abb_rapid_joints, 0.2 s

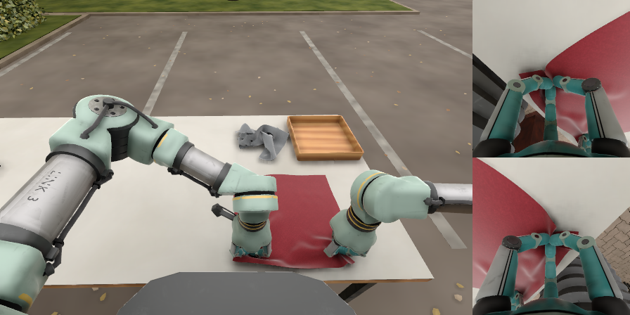R joints 80 59 -105 133 97 -92 -75, 340 -259 831, 0 0 -100, -100 0 0, 1, tips 0 -11 142, 6 2 139, -7 3 140. L joints 89 5 -112 115 -125 84 88, 340 -34 831, 0 0 -100, 100 1 0, 1, tips 0 12 142, 5 -3 140, -6 -5 141. Torso joints 360. Base. Head 0 45. Camera 106 -2 1397, 71 0 -71, 0 -100 0
T_ROB_R: MoveAbsJ [80.3,58.8,-104.6,133.3,97.4,-92.1,-75.1], vmax, fine, tool0;
T_ROB_R: g_MoveTo 0.8;
T_ROB_R: Set_thumb [0.0,-10.8,142.1];
T_ROB_R: Set_index [6.3,1.7,139.4];
T_ROB_R: Set_middle [-7.5,2.6,139.7];
T_ROB_L: MoveAbsJ [88.6,5.0,-111.5,114.8,-125.3,84.2,88.2], vmax, fine, tool0;
T_ROB_L: g_MoveTo 1.1;
T_ROB_L: Set_thumb [0.0,11.5,142.0];
T_ROB_L: Set_index [5.0,-3.3,139.5];
T_ROB_L: Set_middle [-6.2,-5.2,140.7];
Set_torso [359.8];
Set_base [0.0,0.0,0.0];
Set_head [0.1,44.9];

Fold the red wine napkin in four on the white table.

T_ROB_R: MoveAbsJ [79.7,58.0,-104.6,132.5,96.9,-91.7,-75.3], vmax, fine, tool0;
T_ROB_R: g_MoveTo 1.8;
T_ROB_R: Set_thumb [0.0,3.2,135.0];
T_ROB_R: Set_index [-11.7,-6.3,129.4];
T_ROB_R: Set_middle [10.5,-6.5,129.7];
T_ROB_L: MoveAbsJ [88.2,4.7,-111.6,113.5,-125.0,83.9,87.4], vmax, fine, tool0;
T_ROB_L: g_MoveTo 0.0;
T_ROB_L: Set_thumb [0.0,5.5,140.0];
T_ROB_L: Set_index [1.5,-0.4,138.4];
T_ROB_L: Set_middle [-0.2,-0.2,137.7];
Set_base [0.0,-0.1,0.0];
Set_head [0.2,44.9];
